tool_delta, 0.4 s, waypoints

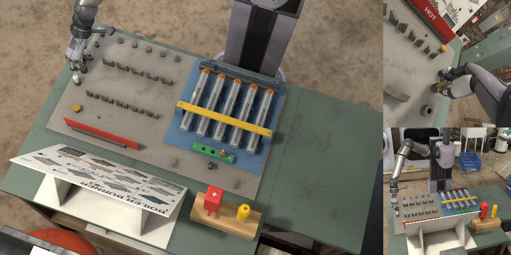R -321 1294 763, 0 100 0, -49 0 -87, 9, tips 12 28 105, 20 49 106, 5 51 105, -9 34 55. Base. Camera 1344, 2 92 39, 100 -3 0

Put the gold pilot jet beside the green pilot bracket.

R501500493500500500491t502514496i499496498m500492498r500500498
